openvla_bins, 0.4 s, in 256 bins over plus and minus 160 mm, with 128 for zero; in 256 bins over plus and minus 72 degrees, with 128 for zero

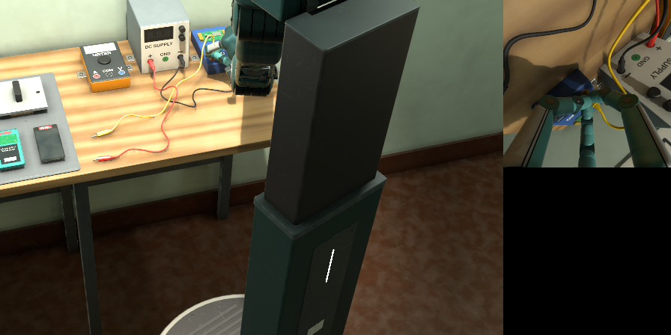R -93 -292 2088, -57 16 80, -50 -85 -19, 0, tips 0 -1 144, 10 6 149, -10 6 149. Base. Camera 1311, 8 -71 -70

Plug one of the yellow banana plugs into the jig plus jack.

129 123 124 128 128 128 10 128 123 129 136 132 131 120 133 131 128 128 128
